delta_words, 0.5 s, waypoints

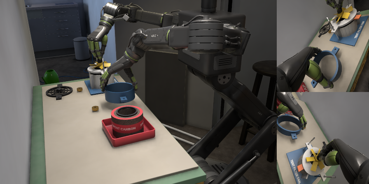R -190 332 1256, -6 100 -4, -61 -7 -79, 0, tips 15 41 124, 23 50 125, 6 49 125, -10 41 61, -22 40 55. L -91 407 1045, -1 100 0, 98 1 -22, 96, tips 15 17 120, 21 -111 121, 4 -111 124, -12 -106 122, -28 -103 103. Base. Camera 486, -2 38 93, 100 4 0

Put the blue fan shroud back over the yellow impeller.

R left 2 up 14 away 2 tipaway 1 tipright 1t500507498i499497499m500497499r500500499l501499499 L left 2 down 1 ccw 1t497489502i499513504m501511502r501506502l500500500 B500500500
